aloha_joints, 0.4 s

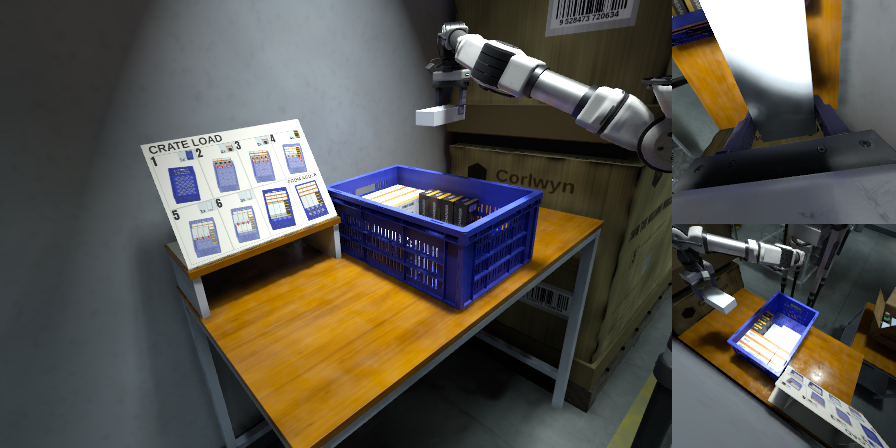R joints -16 114 90 57 70 103 -135, 842 -156 1182, 1 0 -100, 100 3 1, 73. Torso joints 683. Base. Camera 81 888 1327, 75 -54 -39, -61 -79 -9
[-0.283, 1.996, 1.570, 0.996, 1.214, 1.794, -2.351, 0.66, 0.683, 0.000, 0.000, 0.000]

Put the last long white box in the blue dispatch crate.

[-0.678, 1.951, 1.447, 1.523, 1.200, 1.707, -2.066, 0.62, 0.683, 0.000, 0.000, 0.000]
